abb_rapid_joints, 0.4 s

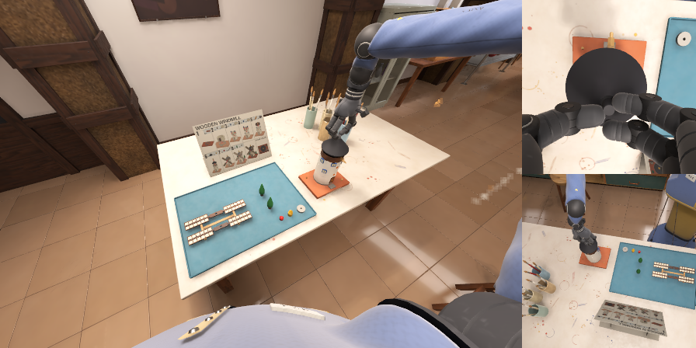R joints 121 46 -127 97 -75 20 23, 792 -395 305, -1 1 -100, -40 91 1, 1, tips 0 -16 159, 15 12 162, -15 4 158. Torso joints 722. Base. Head -3 47. Camera 137 -11 777, 68 -3 -74, -5 -100 0
MoveAbsJ [121.0,46.1,-126.6,97.1,-74.6,19.6,22.9], vmax, fine, tool0;
g_MoveTo 1.5;
Set_thumb [0.0,-15.7,158.8];
Set_index [15.2,12.4,161.5];
Set_middle [-15.2,4.1,158.1];
Set_torso [722.1];
Set_base [0.0,0.0,0.0];
Set_head [-2.7,47.1];

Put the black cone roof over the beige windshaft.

MoveAbsJ [120.1,45.9,-126.6,96.1,-74.6,20.9,22.2], vmax, fine, tool0;
g_MoveTo 0.0;
Set_thumb [0.0,-10.5,155.7];
Set_index [15.2,3.9,157.1];
Set_middle [-15.2,4.0,158.2];
Set_head [-2.6,47.0];
